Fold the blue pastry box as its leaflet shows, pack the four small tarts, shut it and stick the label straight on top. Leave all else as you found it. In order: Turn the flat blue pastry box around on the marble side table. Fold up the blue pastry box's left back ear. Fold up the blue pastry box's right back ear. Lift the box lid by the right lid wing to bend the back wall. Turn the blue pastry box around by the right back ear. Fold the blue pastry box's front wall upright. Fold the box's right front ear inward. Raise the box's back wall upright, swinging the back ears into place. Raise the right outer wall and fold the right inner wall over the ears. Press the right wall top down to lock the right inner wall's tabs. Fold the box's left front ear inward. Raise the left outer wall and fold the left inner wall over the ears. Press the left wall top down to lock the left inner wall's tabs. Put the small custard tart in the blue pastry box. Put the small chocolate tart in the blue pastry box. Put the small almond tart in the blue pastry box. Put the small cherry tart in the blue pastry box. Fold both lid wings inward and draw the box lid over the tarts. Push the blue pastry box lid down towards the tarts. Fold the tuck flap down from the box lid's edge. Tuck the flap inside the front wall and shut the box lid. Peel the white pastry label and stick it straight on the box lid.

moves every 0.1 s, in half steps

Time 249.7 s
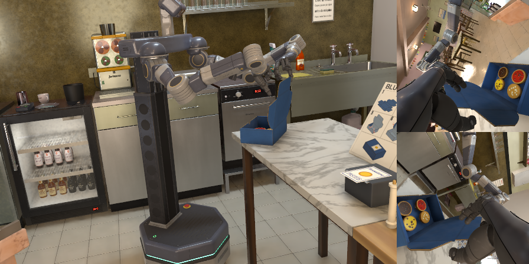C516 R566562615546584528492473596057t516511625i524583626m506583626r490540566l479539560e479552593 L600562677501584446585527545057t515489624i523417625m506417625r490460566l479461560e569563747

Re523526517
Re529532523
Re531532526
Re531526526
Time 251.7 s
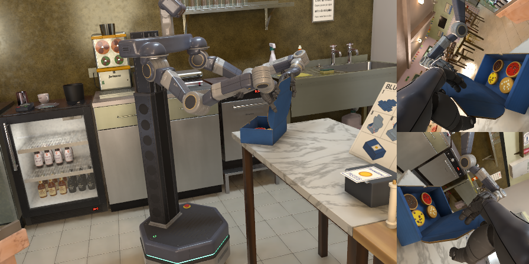C516 R572581616544585529502467594055t515512625i524582626m506581626r490540566l479539559e491572609 L603581671499585447578533552055t515487624i523418625m506417625r490460566l479461560e565571745

R484500509509542504500t500508499i499496500m500495499r500500498l500500499 L484502509499458510500t501486499i500507500m500507499r500500497l500500497
R483494510509544504500t500504500i500495500m500495500r500501500l500500501 L483496507499456510500t501483498i500509499m500508499r500500497l501500497
R484494512508544502500t500504500r500500501l500500501 L481494506499456510500t502484497i499507499m500508498r500500497
R486496512506544503500t500502500i500499500m500499500r500500501e459548521 L481496504498456508500i499505499r500500497l501499497
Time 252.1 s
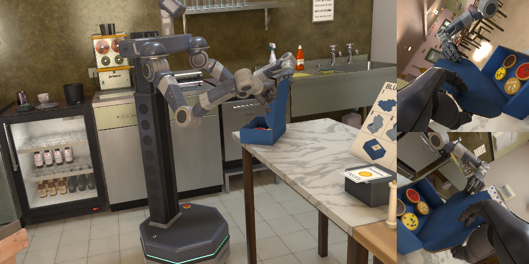C516 R569581617550585519533461586044t515516625i524576626m506575626r490540566l479539560e482586613 L600581673510585448555539574033t515473623i523427625m507424624r490460563l479461557e557584752

R488498516506544503500t501508499i500498499m500498499r500500498l500500498 L480496502499456507500t502485496i499509499m499512498r500500497
R489498518506544503500t501512498i499496499m500496498r500500497l501500497 L479496500499454507500i500508499r500500497l500500498
R485500522505544501500t502516497i499494499m500494498r500500497 L475498500498454504500t502487497i500507499m499510499r500499497l500500498
R484500528502544499500t502516496i499494499m500493498r500500497l501501497 L468500500498456501500t502487497i500505499m500510498l500500498
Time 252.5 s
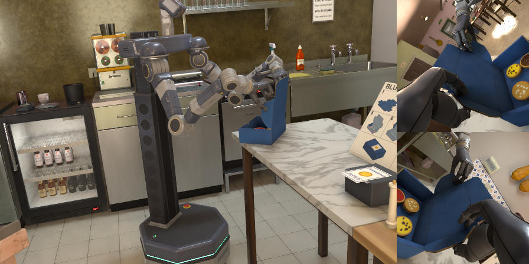C516 R567581620552585506561459568032t514525623i523572625m506571624r490540564l479539557e473596620 L596581673524585453524541588019t515467622i523436624m506430624r490460559l479460554e546595755

R482502533498540497500r500500497 L461504497498460497500t502487497i500504499m500509498r500499498l500499498
R480506537495536491500t502516496i500492498m500491498r500500497l500500498 L457506497498464492500t502488496i500504499m500508498
R475512542488522486500i500493499m500492499r500500497l500500498 L453512499495478482500t502490497i500504500m500507499r499499499l500499499
R472514544479506480500i500494500m500492499l500500498 L449516499493494472500m500507499r499499499l500499499
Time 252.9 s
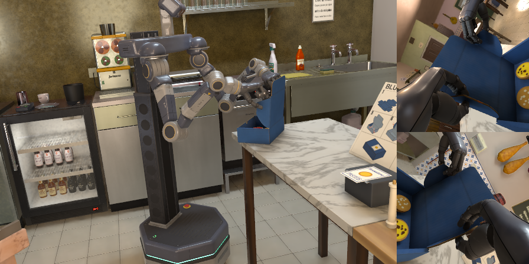C516 R563582626557582488573457552014t514535621i523564623m506565623r490540560l479540554e465605632 L589582673541581459504543590005t515459620i522441623m506438623r490459557l479459552e532604755

R471520537472494475500t502510498i500495500m500492499r500501497l500501498 L452522504495506464500t502492498i500503500m500506499
R468526529468488472500t502509498i500495500m500494499l500501498 L456528511495512459500t502492498i500504499m499507498r500499499
R468532521467486475500t501509498i500495499m500494499 L463534516495514459500t502492498i500504499r500498499
R469536515467486478500t501509498i500496499m499493498r499501499l500501499 L469538518498514460500m500507498
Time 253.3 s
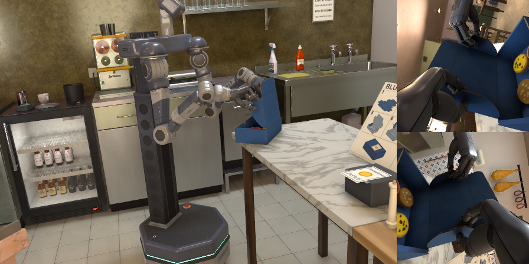C516 R556586632573564476561456566003t515541621i523557623m506560623r490541557l478541552e452612650 L580585676560564452522544587000t514456620i523443623m506440623r490457556l478459551e510611756

R475534509465486483500i500497499m499492497l500501499 L477538513506514462500t503493498i499505499
R485532506465488490500t501507498i500497500m500491497r500501499 L486536508514514464500t503493498i499506499m500508498
R490530503461488497500t501508498i499497500m500490497r500501499 L491536505520514466500
R491528500458488499500t501509497i499496499r500502499 L493534504521512465500t503491497i499507498
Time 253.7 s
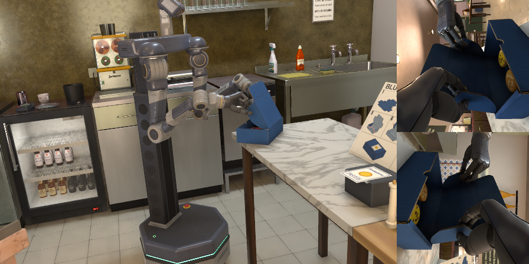C516 R552591634581549467551472581000t515542621i523555623m506557623r490542556l478542551e445612661 L576591679572549450541529587000t514457621i523444624m506442624r490457556l478459551e496612754

R488526502460490498500t501511496 L492530507521510465500t503489496m500507497
R487522505464492497500t501510497i500496499m500493498 L491528508521508468500t503488496
R489522504472496495500t500511496 L490528506513506474500i499507498
R491524505484500493500t499506498i500498499m500496499 L489530504503502482500t503487495i499507497
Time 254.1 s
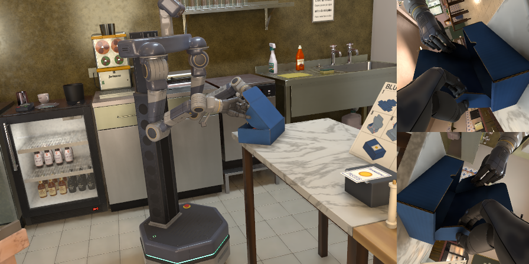C516 R549596634584536460545494589000t516541622i523555624m506555623r490543556l478542551e441612668 L575595680580536452549507587000t514457622i523444624m507444623r490457556l478459551e488612753

R491526505490502490500t499507497 L490530503498500485500
R491524505493502488500t499510496i499497498 L492530502497502486500
R495516503495500491500t500512495i499495498m499495498 L494522501498502492500
Rt500513495 L497514499499500498500
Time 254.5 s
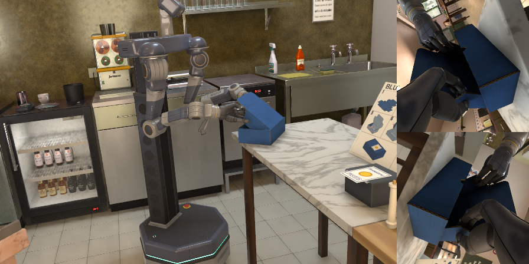C516 R548600635586527457546496589000t515541622i522554623m506555623r490543556l478542551e437609677 L573600681583527451550504587000t515457622i523444624m507444623r490457556l478459551e478610751

R500502500t500511496i500496499m500496498 Lt503486495i499508497m499505499
Rt499506498i500498500m500498499
Lt503488496i499507498
Rt499508497i499497499m500496499 Lt501495498i499503499m500502499
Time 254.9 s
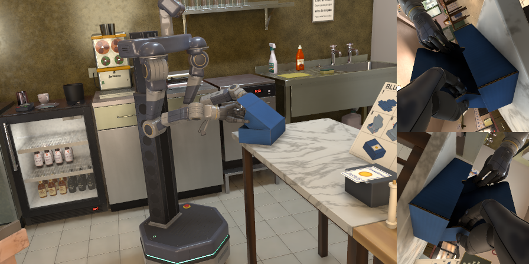C516 R548601635586527457546496589000t515540623i523554624m506555623r490543556l478542551e437609677 L574600681583527452549505587000t515457622i523444624m506444624r490457556l478459551e478609751

Lt500501499i500500499m501500499
Lt500502499i500498499m501498499
Lt500502500i500496500m500497500
Ri500496499 Lt501503500i500495500m500496500
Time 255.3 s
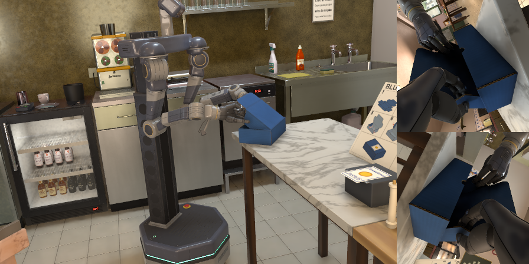C516 R548601635586527457546496589000t515540623i522554624m506555624r490543556l478542551e437609677 L574600681583527451549505587003t513461622i523442624m507442623r490457556l478459551e478610751

L497500499i500498500m500498500
hold
L497498502t501504500i500499500m500498500r500501501l500500501
L474492515t501506501i500496501m500496501r500502503l500501503
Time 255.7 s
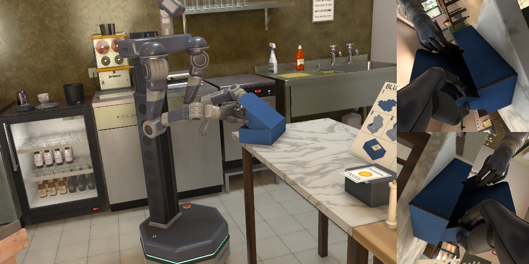C516 R548600635586527457546496589000t515540623i523554624m506555624r490543556l478542551e437609677 L573600682583528451550504587011t515465622i523439624m507439623r490457556l478459551e478610751

L449482531t500507502i501495502m500496502r500503504
Rt499510497i499496498 L455484526t500506501m500497501r500501506l501502505
Rt499509497m500496499 Lt500504501m500498501r500501504l500500504
L498500501i500499500l500500503e503500514
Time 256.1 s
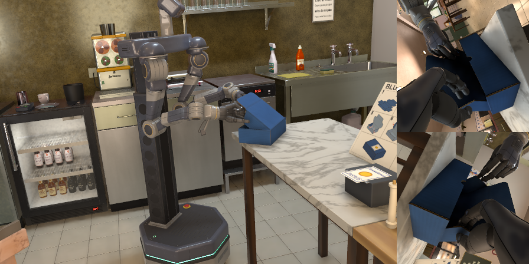C516 R548600635586527457546496589000t515541623i523554624m506555624r490543556l478542551e437609677 L566598686583528451550504587022t515472624i524435626m507435625r490460563l478460557e468606749

Ri499495498 L496498505t500503501i500497500m500497501r500500502e501500522
L475490526499498505500m500497500r500500502l501500502e473488513
Rt500510496 L460484546496494516500t500504500i500496500m500496500r500500502e451476503
Rt500512496i499494498m500495498 L470486565491486533500t500505500i500496500m500496500r500500502e466482505
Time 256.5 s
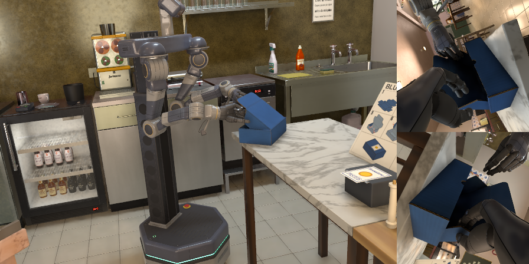C516 R548600635586527457546496589000t514541623i523554624m506555624r490543556l478542551e437609677 L560596693582534453546511588029t515475625i524431626m507431625r490460565l479460559e463603752

Rt500510497 L494492570487480549500l500501501e498500501
Rt499508497i500495498m500496499 L516494548486478556500t501505500i500495500m500495500e531516494
L530494520486476556500e556526493
R500500500t499510497i499494498m499495499 L535494501486476556500t500506500i500494500m500494500
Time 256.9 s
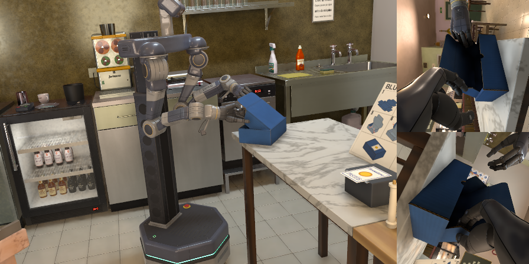C516 R548600635586527457546496589000t514540623i523553624m507554624r490543556l478542551e437609677 L564596701569561461521535591040t515481625i524426626m507425625r490460566l478461560e468606752

Rt500511496m499495498 L536494495486476556500t500503500i500497500m500497500
Rt500513495i498493497m499494497 L536494495486476556500t500506500i500494500m500494500
Rt500510496i499495498m500496498 L536496495484476557500t500503500i500497500m500497500
L535496494484476557500t500507500i500494500m500494500
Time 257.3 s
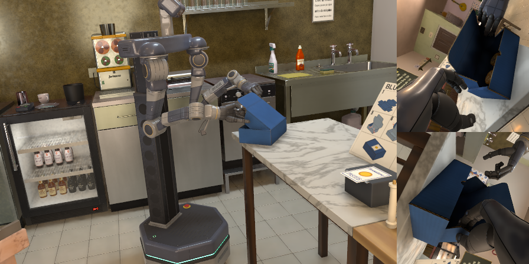C516 R548600635586527457546496589000t514540623i523553624m506554624r490543556l478542551e437609677 L572596700544582463486547587051t515486625i524420626m507420626r490460566l478461560e487611752

L535496494486476556500t500504500i500497500m500497500
L533496488485476555500t500506500i500494500m500494500
L531498482485478555500i500496500m500496500
Rt500511496i499494497m500495498 L529502474487478554500t500506500i500494500m500495500
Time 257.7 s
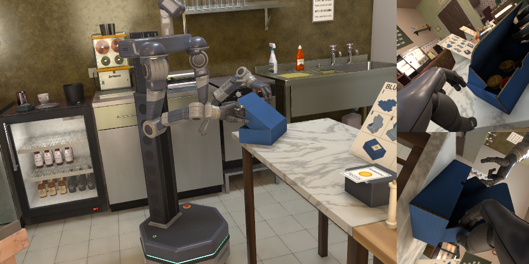C516 R548600635586527457546496589000t514540623i523553624m506554624r490543556l478542551e437609677 L578596697513590459452542577063t515492625i524414626m507414626r490460566l478461560e504612753

L527502471486478552500m499496500
Rt500510497i499494498 L526502469486478552500t500505500i500495500m499495500
L526502469486478552500t500505500i500495500m500495500
L526504469488478551500t500505500m500496500
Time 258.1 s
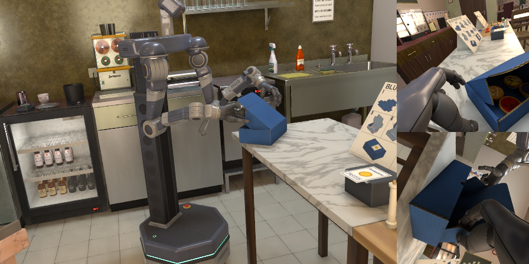C516 R548600635586527457546496589000t514540624i523553624m507554624r490543556l478542551e437609677 L583597689485585450427525564076t515499625i524407626m506408626r490460566l478461560e516610752

Rt500512496i499493497m499495498 L523506468488478548500t500504500i500496500m500496500
Rt500514495i499492497m499494498 L517510470489482541500
Rt501516494i498491496m499493497 L505514469492486530500
Rt501517493 L492518466496492516500
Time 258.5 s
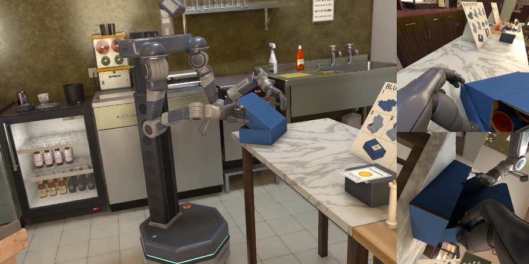C516 R548600635586527457546496589000t514540624i523553624m506554625r490543556l478542551e437609677 L586599682469575441415506553082t515502625i524404626m506405626r490460566l478461560e522609750

Rt501518493i498490496m499492496 L483520466
Rt500511496i499493497m500495498 L487514482
hold
hold
hold
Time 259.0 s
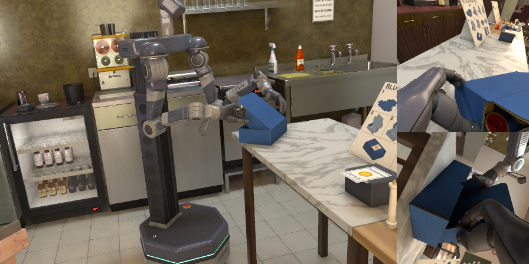C516 R548600635586527457546496589000t514540624i523553624m507554625r490543556l478542551e437609677 L584602679469574441415506553082t515502625i524404626m506405626r490460566l478461560e520609750

L497498499
L498500497
L505510488500504500500
L509518483500508500500
L505516488t501500500
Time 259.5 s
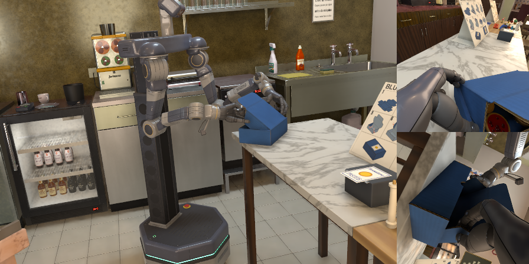C516 R548600635586527457546496589000t514540624i523553624m507554625r490543556l478542551e437609677 L585604676467574442417506555083t514503624i524404626m506405626r490460566l478461560e521609749

L499512494
Rt501514495i499492497m499494498 L495512496
Rt501511496i499494498m499496498 L495516496
Rt500503499i500498499m500499499 Lt499498500m500499500
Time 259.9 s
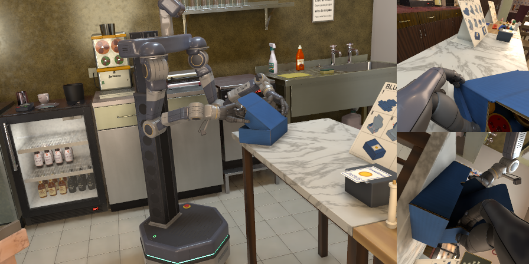C516 R548600635586527457546496589000t514540624i523552624m506553625r490543556l478542551e437609677 L586605676467574441417507555084t517504624i525404626m507405625r490460566l478461560e521609749

Rt500499500i500501500m501501500 Li499501499
Rt500498500i500503500m501503500 Lt498497500i498501499m499498500
Rt500497500i500504500m500504500 Lt497497500
Rt500496500i500505500m500506500 Lt497496500
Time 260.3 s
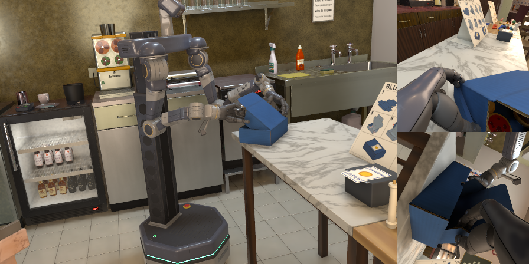C516 R548600635586527457545496589004t514536624i523555624m507556625r490543556l478542551e437609677 L586605676467574441417507555085t517504624i524404625m507405625r490460566l478461560e521609749

Rt501493500i500507501m500508500r500499502l500499501 Lt496496501
Ri500506501r500498506l501498505 Lt496495501i498502501
Ri500505501r500498504l500498504 Lt495495501m498498501
Rr500498506l501499506
